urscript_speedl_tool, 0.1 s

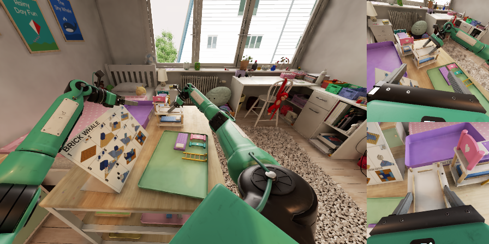R -100 429 844, -72 70 3, 4 0 100, 85. L -286 261 600, 55 47 69, 79 0 -62, 110. Base. Head -45 34. Camera 582, 0 55 84, 100 0 0

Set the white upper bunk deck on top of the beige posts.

speedl(in_tool([-0.030, 0.003, 0.024, 0.01, -0.03, -0.05]), a=5) # right
rq_move(83) # right
speedl(in_tool([0.000, 0.000, 0.000, 0.00, 0.00, 0.00]), a=5) # left
rq_move(0) # left
set_base([0.000, 0.000, 0.00])
set_head([0.00, 0.00])
